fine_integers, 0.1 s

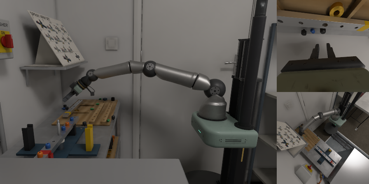R 917 -104 81, 74 16 -65, -23 97 -3, 24. Base. Camera 478 1070 403, -1 -97 -23, -100 1 1
91703,-10362,8093,-2823,22673,911,2443,0,0,0

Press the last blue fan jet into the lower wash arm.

93012,-12988,7746,-2055,22246,937,2443,1,14,0
